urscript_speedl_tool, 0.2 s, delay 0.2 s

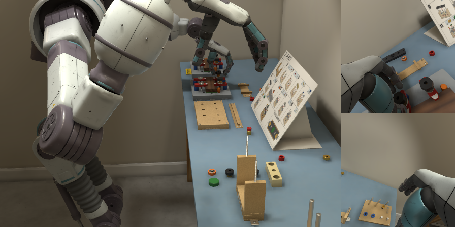R 119 344 1015, 1 100 1, 97 -1 -24, 119, tips 21 -14 152, 30 130 154, 6 130 155. L 217 805 2204, -1 100 1, -100 -1 -3, 37, tips 21 -29 154, 34 -86 154, 9 -86 155. Base. Camera 1696, -1 42 91, 100 3 0

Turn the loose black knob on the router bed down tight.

speedl(in_tool([0.000, 0.000, 0.000, 0.00, 0.00, 0.00]), a=5) # right
rq_move(0) # right
set_thumb([0.000, 0.000, 0.000]) # right
set_index([0.000, 0.000, 0.000]) # right
set_middle([0.000, 0.000, 0.000]) # right
speedl(in_tool([-0.019, -0.094, 0.002, -0.02, 0.01, 0.04]), a=5) # left
rq_move(180) # left
set_thumb([-0.002, -0.014, -0.003]) # left
set_index([0.000, 0.000, 0.000]) # left
set_middle([0.000, 0.000, 0.000]) # left
set_base([0.000, 0.000, 0.00])
